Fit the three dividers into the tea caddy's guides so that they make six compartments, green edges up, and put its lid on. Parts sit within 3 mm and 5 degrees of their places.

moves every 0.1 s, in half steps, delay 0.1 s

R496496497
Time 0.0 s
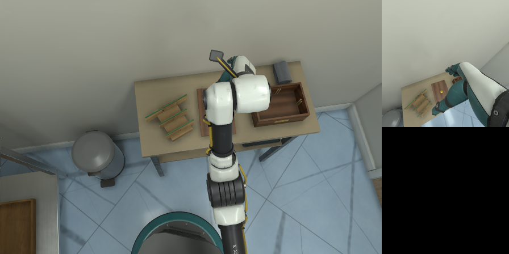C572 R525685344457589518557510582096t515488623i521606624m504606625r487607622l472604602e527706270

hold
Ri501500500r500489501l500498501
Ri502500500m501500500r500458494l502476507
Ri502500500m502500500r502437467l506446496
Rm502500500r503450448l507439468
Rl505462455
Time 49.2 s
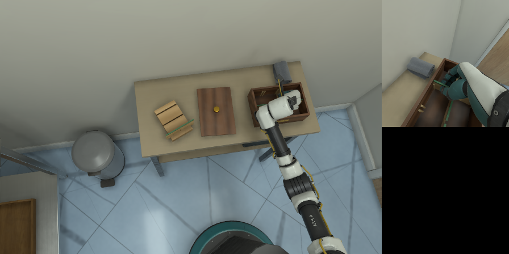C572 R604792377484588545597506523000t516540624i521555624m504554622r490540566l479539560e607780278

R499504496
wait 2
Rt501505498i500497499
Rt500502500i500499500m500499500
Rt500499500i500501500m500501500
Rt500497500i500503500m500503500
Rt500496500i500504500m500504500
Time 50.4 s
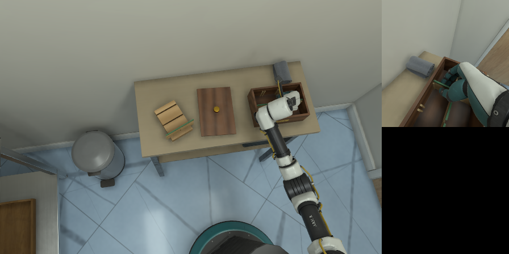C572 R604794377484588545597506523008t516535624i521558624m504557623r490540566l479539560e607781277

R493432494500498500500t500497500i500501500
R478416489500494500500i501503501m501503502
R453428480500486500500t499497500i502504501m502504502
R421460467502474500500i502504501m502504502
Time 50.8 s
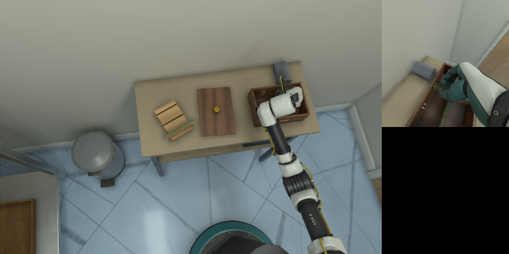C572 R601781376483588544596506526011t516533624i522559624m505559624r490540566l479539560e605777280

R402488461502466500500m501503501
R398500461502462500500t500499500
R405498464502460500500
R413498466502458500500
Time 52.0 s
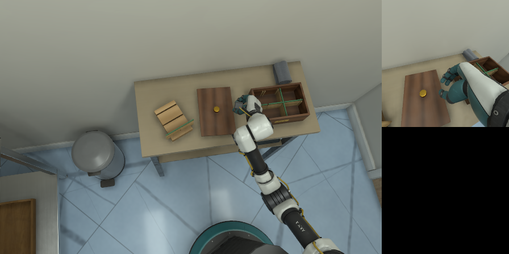C572 R552779358455587521549504587016t515531624i524562625m506562625r490540566l479539560e588787269

R430496473502458500500
R430496473502460500500
R430496473502460500500
R428498473502458500500
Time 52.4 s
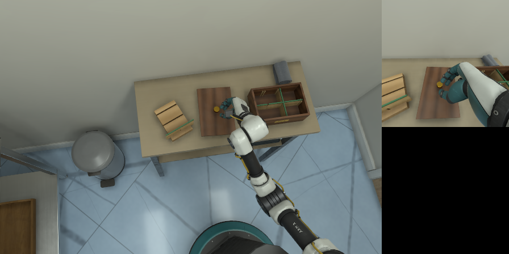C572 R537779353451587508522503597016t515531624i524562625m506562625r490540566l479539560e583787267

R428498475502458500500
R424498474502460502500
R424496472502460502500
R419496469502458500500
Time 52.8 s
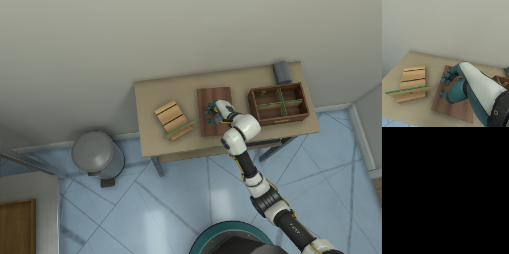C572 R523779348450586495494502600016t515531624i524562625m506562625r490540566l479539560e577785266

R413496468502460500500
R401500463502462500500
R397504463502462500500
R401512463502464500500
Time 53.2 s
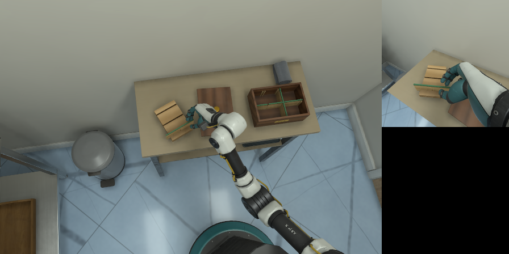C572 R504780341453587482467501594016t515531624i524562625m506562625r490540566l479539560e568780266

R420516471502470500500
R443520478502476500500
R468514487502484502500
R487506493
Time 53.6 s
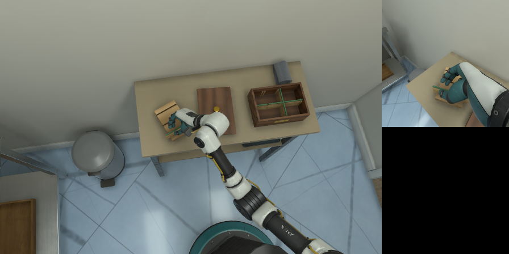C572 R490784336458587474448500586016t515531624i524562625m506562625r490540566l479539560e560775264

hold
hold
R501518496
R501538496
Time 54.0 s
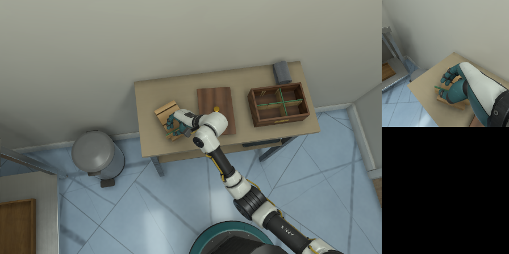C572 R489784336457586474447500585016t515531624i524562625m506562625r490540566l479539560e560775264

R501546496
R500532498
R500518498
hold
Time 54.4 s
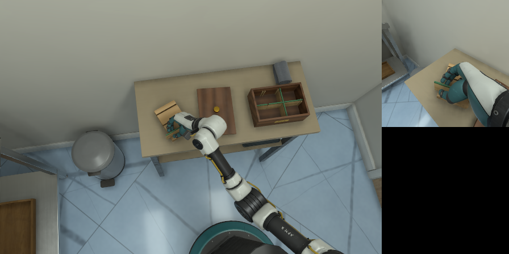C572 R489793336457586473447500585016t515531624i524562625m506562625r490540566l479539560e561778263

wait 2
Rt499503500i499498500m499496498
hold
Rt499504500i499498500
Rt500504500i499497499m499497499
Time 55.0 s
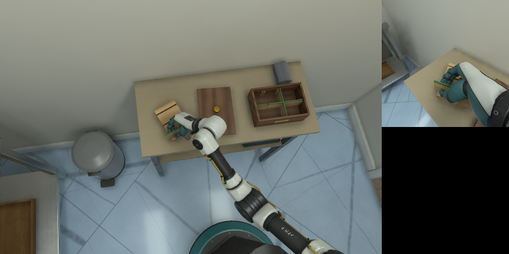C572 R489793336457586473447500585011t514533624i523561625m505559623r490540566l479539560e561778262

Rt501505499i499497499
Rt501506499i499497499m499497499
Rt501506499i499497499m500497499
Rt501505499
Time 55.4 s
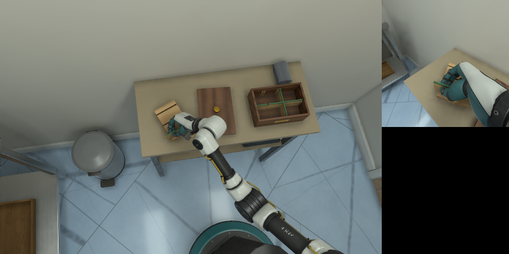C572 R489793336457586474447500585003t515539624i521557624m504557623r490540566l479539560e561778262

Rt501505499i500498500
Rt501506499
Rt501506498
Ri500497499m500497500
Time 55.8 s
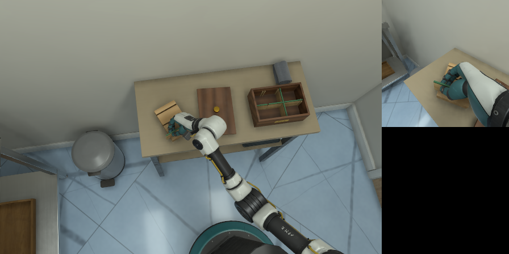C572 R489793336457586474447500585001t515541624i521557624m504557623r490540566l479539560e561778262

Ri500496499
R501492496t501506498
R501486496
R498474498
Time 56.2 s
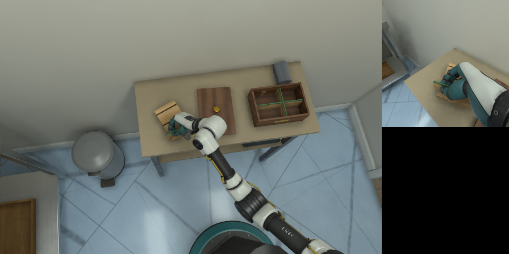C572 R489793336457586474447500585001t516541624i522556624m504556624r490540566l479539560e561778262

R498462498
R498448498
R501436496
R501436496
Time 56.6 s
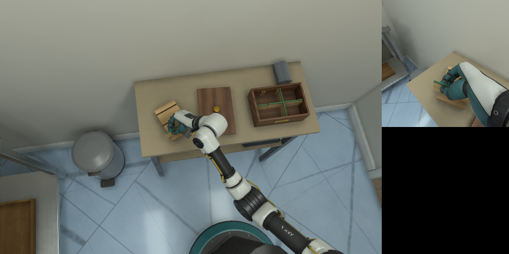C572 R489785336457586474447500585000t516540624i522556624m504556624r490540566l479539560e560776264

R501444496
R498462498
hold
hold
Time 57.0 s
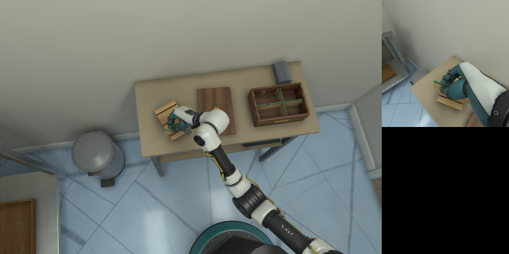C572 R489776336457586474447500585000t516540624i522556624m504556624r490540566l479539560e559772266

hold
R501496496
R505496497500502500500
R524494505500508498500
R548494516500516498500
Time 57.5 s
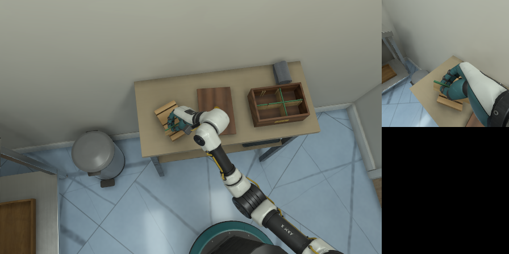C572 R489776336457586474447500585000t516540624i522556624m504556624r490540566l479539560e559771266

R570492525502526498500
R582492527502534500500
R582490527500540500500
R578490526500542498500
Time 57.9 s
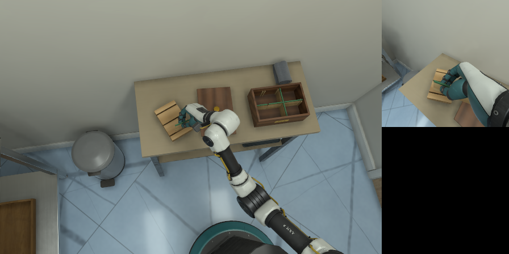C572 R501775341454587482462499592000t516540624i522556624m504556624r490540566l479539560e564777266

R573490523500542498500
R567492520500540498500
R565492520500542498500
R563492521500542498500
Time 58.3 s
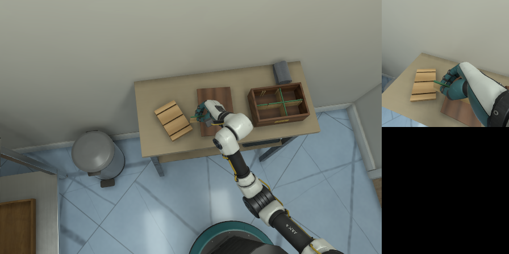C572 R516774346451587495490500599000t516540624i522556624m504556624r490540566l479539560e570781266

R560492518500540498500
R560494518501540496500
R558492518501540496500
R558492518500542498500
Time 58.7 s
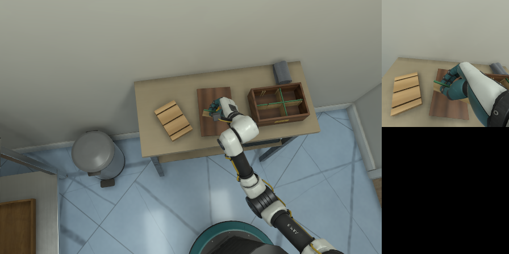C572 R529774351453588509518500598000t516540624i522556624m504556624r490540566l479539560e573783266

R556492518502542498500
R556492518502542498500
R556492518500542498500
R555492520500542498500
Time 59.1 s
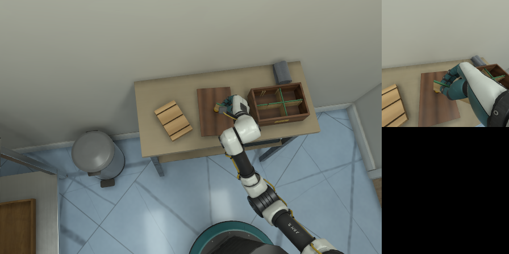C572 R540773356458588523545498589000t516540624i522556624m504556624r490540566l479539560e574783267

R555492520500540498500
R557492520500540498500
R560492518500542498500
R559492520500542498500
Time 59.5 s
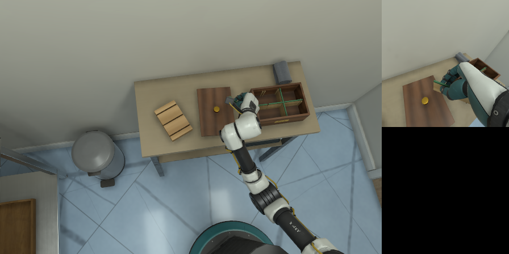C572 R552772361467588533568498573000t516541624i522556624m504556624r490540566l479539560e576781269

R561490521500542498500
R565490524500540498500
R578492528500542498500
R589494533502540498500
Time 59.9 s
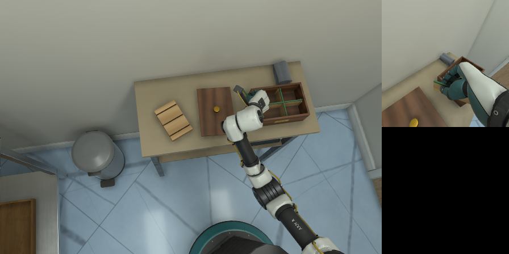C572 R565771366478588541586497550000t516541624i522556624m504556624r490540566l479539560e578778274

R589500533503540496500
R574504527500536498500
R551508519500530498500
R532508511500522498500
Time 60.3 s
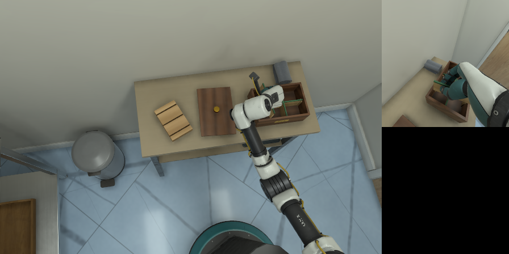C572 R582772373491588546597496526000t516541624i522556624m504556624r490540566l479539560e584773280

R516504503
hold
R501496496
hold
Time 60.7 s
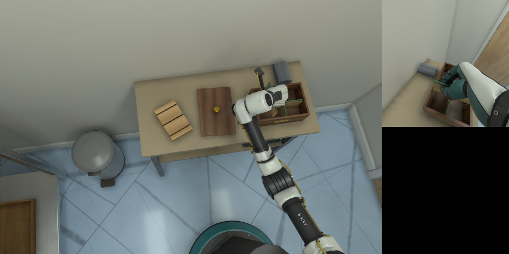C572 R587773375497588547599495516000t516541624i522556624m504556624r490540566l479539560e585771281

hold
R498500498
R500504498
R501508496
R501506496
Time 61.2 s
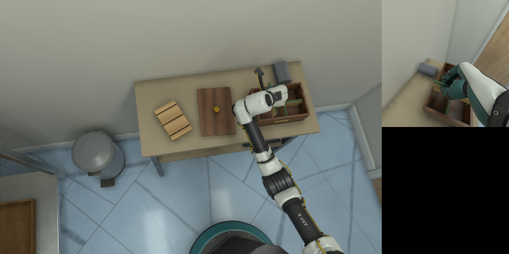C572 R587774375497588547599495516000t516541624i522556624m504556624r490540566l479539560e585772281

R499506496
R498506498
R498508498
R501508496
